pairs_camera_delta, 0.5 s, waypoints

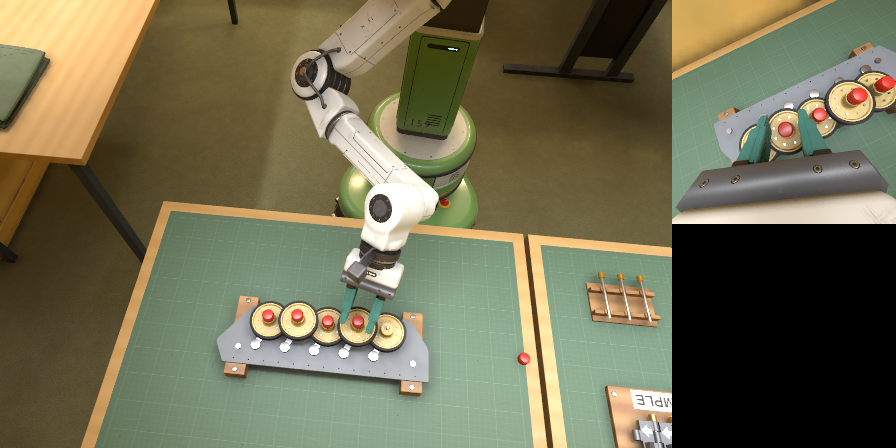R 40 172 872, -24 90 37, -93 -32 18, 39. Base. Camera 949, 1 -51 -86

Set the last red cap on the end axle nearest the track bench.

position x=+70 y=-1 z=-21 rotation rx=+0.2 ry=-3.9 rz=-6.8 | base forward=+0 left=+0 turn_left=+0.0
